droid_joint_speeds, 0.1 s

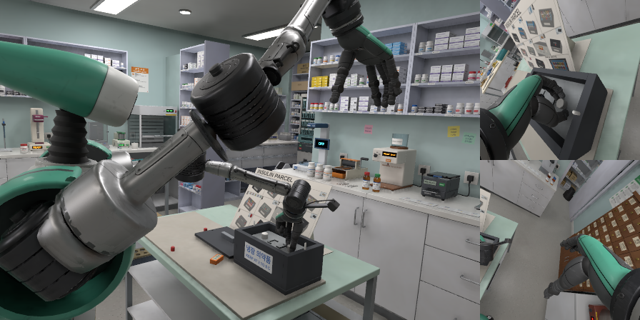R joints 135 16 -81 44 -95 99 -152, 568 -135 556, 0 0 -100, 100 0 0, 96, tips 15 -12 123, 21 106 124, 4 106 125, -13 107 122, -28 104 102. L joints 101 15 -106 64 68 -96 112, 618 151 116, -4 3 -100, -42 -91 -1, 26, tips 15 -27 124, 24 -67 125, 7 -68 125, -10 -41 64, -22 -39 58. Torso joints 284. Base. Camera 96 -665 523, 38 91 -15, 93 -38 4

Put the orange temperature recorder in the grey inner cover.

[0.00, 0.01, 0.00, 0.01, 0.00, 0.00, 0.00, 0.00, 0.000, 0.000, 0.000, 0.000, 0.000, 0.000, 0.000, 0.000, 0.000, 0.000, 0.000, 0.000, 0.000, 0.000, 0.000, 0.06, 0.01, 0.04, 0.00, 0.02, -0.07, -0.05, 0.72, 0.000, 0.000, 0.000, 0.000, 0.000, 0.000, 0.000, 0.000, 0.000, 0.000, 0.000, 0.000, 0.000, 0.000, 0.000, 0.000, 0.000, 0.000, 0.00]
